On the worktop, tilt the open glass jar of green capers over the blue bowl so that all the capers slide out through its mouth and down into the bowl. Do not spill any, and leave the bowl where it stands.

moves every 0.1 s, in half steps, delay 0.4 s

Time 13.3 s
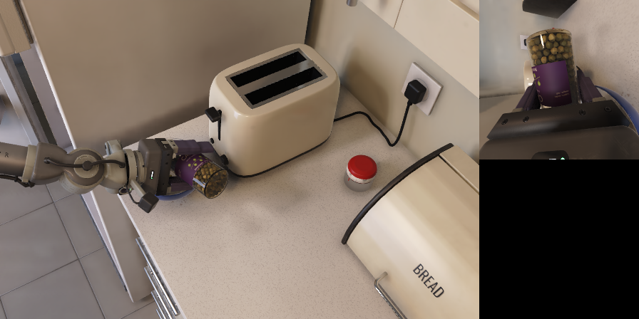C553 R493698399588533533483589458065e367641359

R493486512473490479500
R493482512473490479500
R493482512474492478500
R493480512474492478500
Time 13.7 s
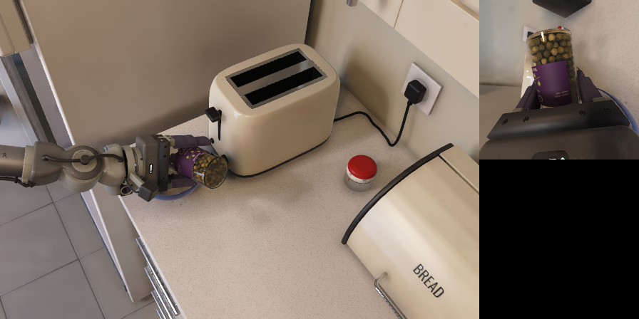C553 R492697401589530534493583444065e365646358

R492480514476492476500
R490480513476492476500
R490478513476492476500
R487478513476494476500
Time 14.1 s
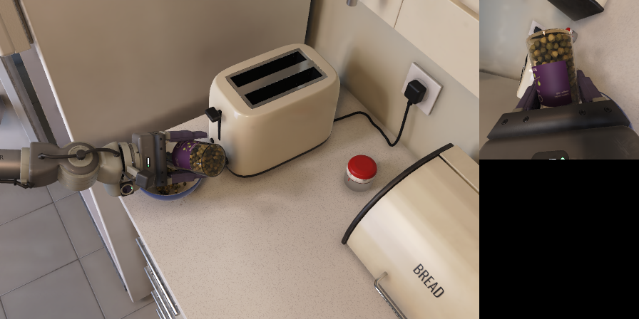C553 R491694403591525534506573432065e362654356

R485476513476494476500
R483476512475496473500
R482474514475496470500
R482476514473496469500
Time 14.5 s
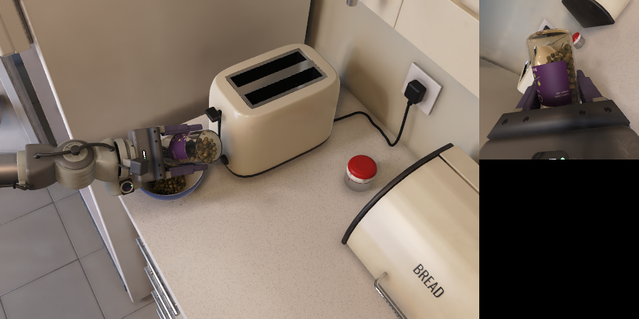C553 R490692405592519535516563424065e360660354

R483480512478498473500
R485482509482498478500e496532482
R488486506486498482500e495514491
R488486506489498484500e494502498
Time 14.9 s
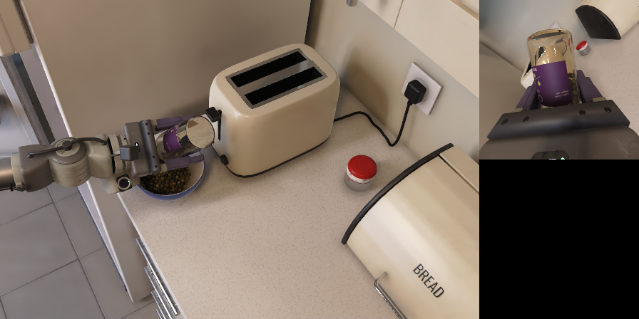C553 R487688407593510535526548416065e358669349

R491490505491498485500
R491490505491500488500
hold
hold
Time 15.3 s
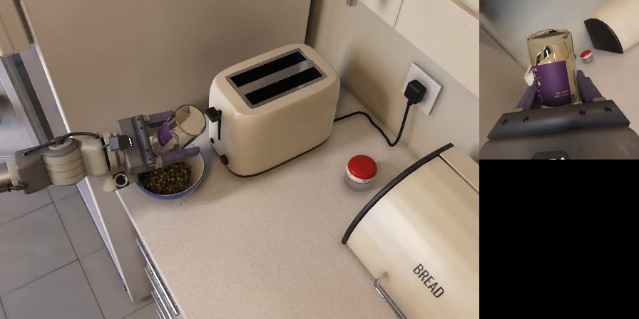C553 R485686408593504535532537413065e357673347

hold
hold
hold
hold
